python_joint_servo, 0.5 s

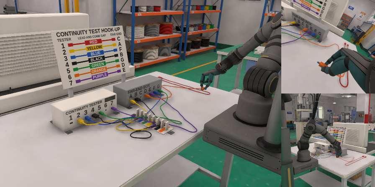R joints 100 33 56 122 27 31 -67, 384 -185 74, 0 35 -94, 100 0 0, 1, tips 15 30 104, 13 49 105, 5 37 53. Torso joints 513. Base. Camera -213 972 525, 63 -68 -37, -73 -69 3
arm.servo_j([1.753, 0.571, 0.978, 2.122, 0.474, 0.538, -1.175])
arm.gripper.move(0.001)
arm.move_thumb(0.015, 0.030, 0.104)
arm.move_index(0.013, 0.049, 0.105)
arm.move_middle(0.005, 0.037, 0.053)
torso.move(0.513)
base.move(0.000, 0.000, 0.000)

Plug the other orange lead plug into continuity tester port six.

arm.servo_j([1.754, 0.570, 0.980, 2.122, 0.474, 0.538, -1.175])
arm.gripper.move(0.000)
arm.move_thumb(0.015, 0.040, 0.101)
arm.move_index(0.015, 0.039, 0.102)
arm.move_middle(0.005, 0.038, 0.053)
base.move(-0.024, 0.128, 0.004)
